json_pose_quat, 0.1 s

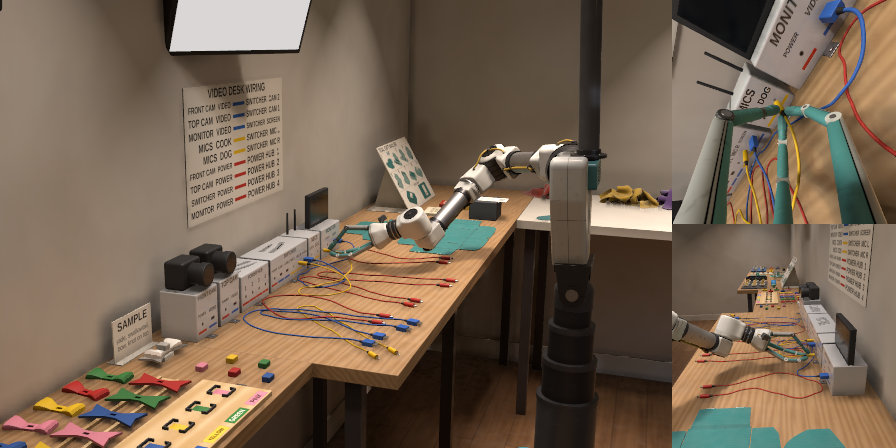R 762 -217 43, 92 2 -40, -40 -1 -92, 7, tips 0 -14 200, 7 4 200, -7 2 199. Base. Camera -155 2176 717, 35 -91 -22, -93 -36 0
{"arm": {"position": [0.762, -0.217, 0.043], "rotation": [0.392, -0.598, 0.586, -0.382], "gripper": 0.007, "thumb": [0.000, -0.014, 0.200], "index": [0.007, 0.004, 0.200], "middle": [-0.007, 0.002, 0.199]}, "base": [0.000, 0.000, 0.000]}

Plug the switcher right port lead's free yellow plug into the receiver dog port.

{"arm": {"position": [0.767, -0.215, 0.041], "gripper": 0.000, "thumb": [0.000, -0.007, 0.198], "index": [0.002, -0.003, 0.198], "middle": [-0.005, -0.002, 0.198]}}
